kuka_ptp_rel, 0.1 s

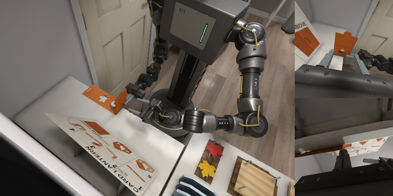R joints -10 -7 -25 106 15 -6 -15, 527 -68 821, 99 15 1, -14 99 -4, 1. L joints 56 36 -65 99 -38 10 -122, 550 26 920, 14 -92 -36, -99 -14 0, 60. Torso joints 692. Base. Camera 875 316 1592, -48 -33 -81, -65 76 7

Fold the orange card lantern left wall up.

R: PTP_REL {A1 -0.01, A2 -0.01, A3 0.01, A4 0.01, A5 -0.02, A6 -0.02, A7 0.11}
R: GRIP(0.0)
L: PTP_REL {A1 0.45, A2 -2.00, A3 -0.22, A4 -0.87, A5 0.15, A6 -1.02, A7 0.36}
